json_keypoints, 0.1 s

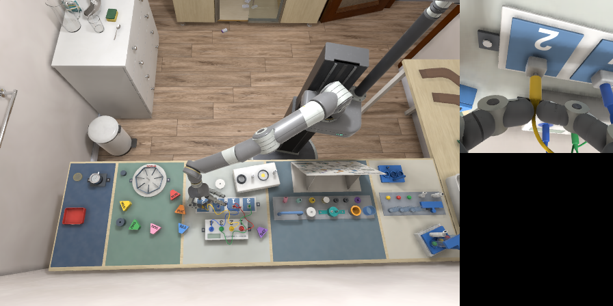R 611 -537 844, 52 23 -82, -40 92 0, 2, tips 0 -15 158, 30 126 156, 0 10 160, -30 123 158. Base. Camera 765 -396 2279, -33 -3 -94, -18 98 3
{"arm": {"points": [548.1, -564.5, 942.0, 615.2, -546.7, 843.5, 606.5, -526.9, 843.5], "thumb": [0.0, -14.9, 157.8], "index": [30.3, 126.1, 155.6], "middle": [0.0, 10.1, 159.6], "ring": [-30.3, 123.0, 158.5]}, "base": [0.0, 0.0, 0.000]}

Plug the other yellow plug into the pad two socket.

{"arm": {"points": [548.1, -564.7, 937.8, 614.9, -546.1, 839.3, 606.9, -527.8, 839.4], "thumb": [0.0, -13.0, 156.8], "index": [30.3, 126.6, 155.8], "middle": [0.0, 5.8, 157.8], "ring": [-30.3, 127.4, 154.0]}}
